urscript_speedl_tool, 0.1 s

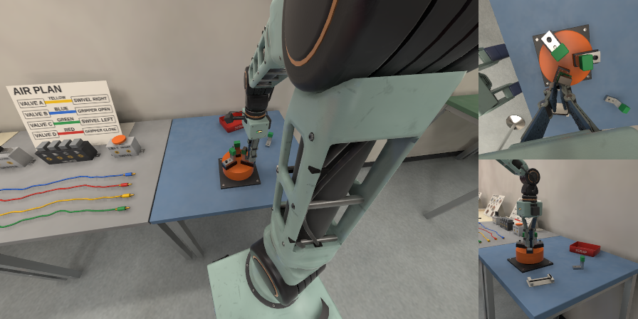R 48 447 429, 0 100 0, -23 0 97, 8. Base. Camera 1391, 0 74 68, 100 0 0

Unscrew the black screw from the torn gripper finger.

speedl(in_tool([0.000, 0.000, 0.000, 0.01, 0.01, 2.03]), a=5)
rq_move(212)
set_base([0.000, 0.000, 0.00])
